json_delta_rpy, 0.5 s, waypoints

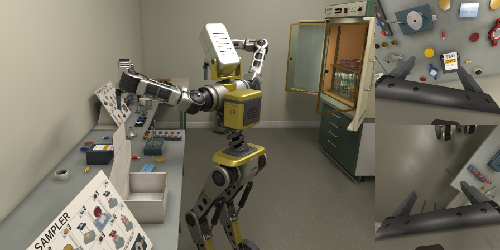R 374 -276 371, 0 0 -100, 0 100 0, 110. L 438 331 291, 3 2 -100, -36 93 1, 105. Base. Camera -951 1227 687, 69 -66 -30, -70 -72 -1

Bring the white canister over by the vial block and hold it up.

{"right": {"position": {"x": 0.4, "y": 0.0, "z": 0.0}}, "left": {"position": {"x": -12.5, "y": 86.0, "z": -35.2}, "rotation": {"roll": 3.9, "pitch": -2.6, "yaw": 39.0}, "grip": 0.75}, "base": {"forward": -0.4, "left": 0.1, "turn_left": 0.0}}
